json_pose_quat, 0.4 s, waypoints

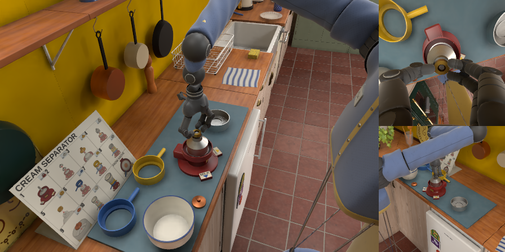R 648 -95 1095, 0 -1 -100, -46 -89 1, 25, tips 0 -26 159, 15 21 160, -15 22 160. Base. Camera 382 686 1819, 27 -72 -64, -95 -31 -5
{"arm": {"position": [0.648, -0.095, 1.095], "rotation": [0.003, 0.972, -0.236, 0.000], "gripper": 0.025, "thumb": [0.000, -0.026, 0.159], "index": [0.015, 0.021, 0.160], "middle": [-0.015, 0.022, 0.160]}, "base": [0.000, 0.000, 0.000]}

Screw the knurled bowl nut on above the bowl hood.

{"arm": {"position": [0.647, -0.093, 1.093], "rotation": [0.002, 0.811, -0.585, -0.002], "gripper": 0.010, "thumb": [0.000, -0.017, 0.155], "index": [0.015, 0.014, 0.157], "middle": [-0.015, 0.015, 0.157]}}
